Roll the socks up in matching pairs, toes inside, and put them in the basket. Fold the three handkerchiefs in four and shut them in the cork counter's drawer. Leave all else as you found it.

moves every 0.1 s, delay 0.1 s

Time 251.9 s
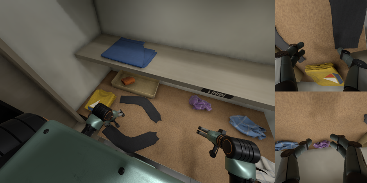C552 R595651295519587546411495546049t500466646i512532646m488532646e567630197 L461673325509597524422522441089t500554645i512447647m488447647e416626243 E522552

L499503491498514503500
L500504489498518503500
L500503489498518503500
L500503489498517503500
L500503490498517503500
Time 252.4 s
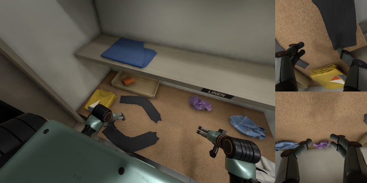C552 R595651295519587546411495546049t500466646i512532646m488532646e567630197 L461675321510598519409517463089t500554645i512447647m488447647e415625241 E522552

L500504490498517503500
L500504489498518504500
L500504489498517504500
L500504489498517503500
L500504489498517503500
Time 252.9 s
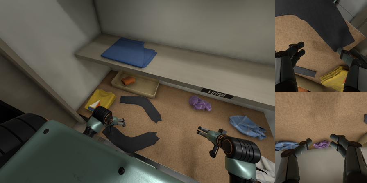C552 R595651295519587546411495546049t500466646i512532646m488532646e567630197 L461677315509599512401510492089t500554645i512447647m488447647e418626239 E522552

L499504490498517503500
L500503490498517503500
L500503489498517503500
L500504489498517503500
L500504490498517504500
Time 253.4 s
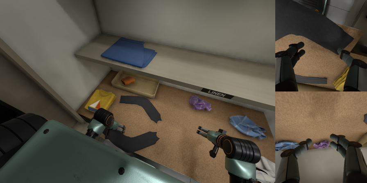C552 R595651295519587546411495546049t500466646i512532646m488532646e567630197 L461680310506600506403505523089t500554645i512447647m488447647e422626235 E522552

L500504490498517504500
L500503490498517503500
L500504489498518503500
L500504490498516503500
L500505493498510502500
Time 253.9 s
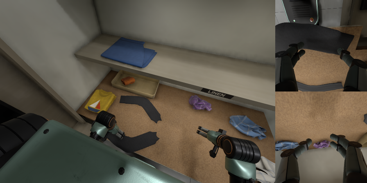C552 R595651295519587546411495546049t500466646i512532646m488532646e567630197 L461682305501600501415501552089t500554645i512447647m488447647e429626231 E522552

L500507497
L500508500
L499508500
L499507500
L500506499
